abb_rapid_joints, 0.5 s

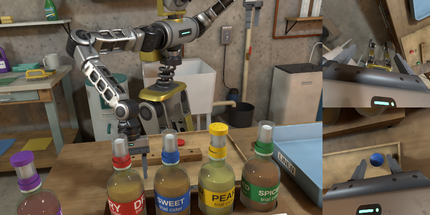R joints 64 104 -103 100 -108 39 54, 264 -599 40, 21 -21 -96, -72 -69 0, 58. L joints 136 33 -105 97 -51 97 -118, 382 128 427, 0 0 -100, 0 -100 0, 110. Torso joints 470. Base. Camera 717 -1050 529, -55 74 -38, 82 57 -5
T_ROB_R: MoveAbsJ [63.7,103.7,-103.4,99.5,-107.8,38.8,54.1], vmax, fine, tool0;
T_ROB_R: g_MoveTo 58.3;
T_ROB_L: MoveAbsJ [136.0,33.4,-104.7,97.5,-51.1,97.3,-118.4], vmax, fine, tool0;
T_ROB_L: g_MoveTo 110.0;
Set_torso [470.0];
Set_base [0.0,0.0,0.0];

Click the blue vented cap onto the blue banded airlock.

T_ROB_R: MoveAbsJ [62.5,101.2,-105.2,97.3,-109.0,36.0,56.1], vmax, fine, tool0;
Set_base [-0.1,0.0,0.0];
